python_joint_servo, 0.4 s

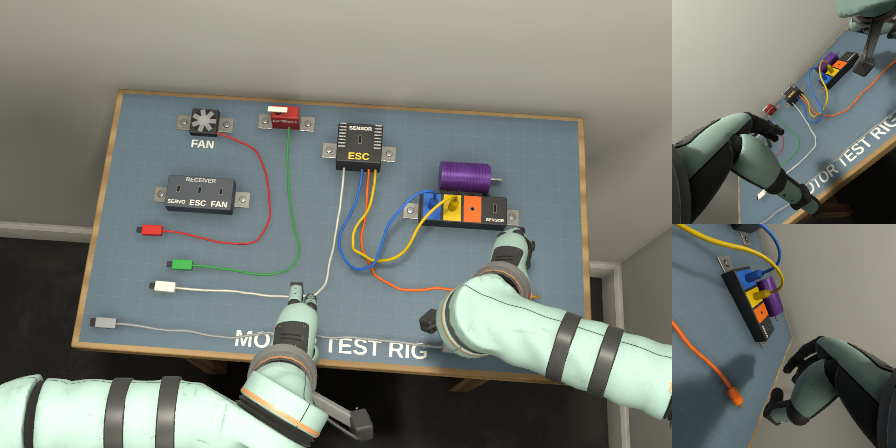R joints 131 63 -102 112 -148 110 -143, 584 -218 73, -3 -48 -87, 99 -13 4, 14, tips 14 21 91, 14 58 92, 6 37 62. L joints 142 61 -86 122 121 -100 123, 472 54 158, 0 0 -100, -100 0 0, 81, tips 13 10 103, 18 -89 104, 3 -90 105. Torso joints 112. Base. Camera 343 9 979, 31 1 -95, 3 -100 -1
right.servo_j([2.281, 1.107, -1.787, 1.947, -2.591, 1.928, -2.496])
right.gripper.move(0.014)
right.move_thumb(0.014, 0.021, 0.091)
right.move_index(0.014, 0.058, 0.092)
right.move_middle(0.006, 0.037, 0.062)
left.servo_j([2.476, 1.057, -1.496, 2.126, 2.104, -1.749, 2.153])
left.gripper.move(0.081)
left.move_thumb(0.013, 0.010, 0.103)
left.move_index(0.018, -0.089, 0.104)
left.move_middle(0.003, -0.090, 0.105)
torso.move(0.112)
base.move(0.000, 0.000, 0.000)

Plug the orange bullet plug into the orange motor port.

right.servo_j([2.390, 0.903, -2.058, 1.910, -2.566, 1.992, -2.500])
right.move_thumb(0.013, 0.021, 0.091)
left.servo_j([2.477, 1.057, -1.495, 2.126, 2.105, -1.750, 2.154])
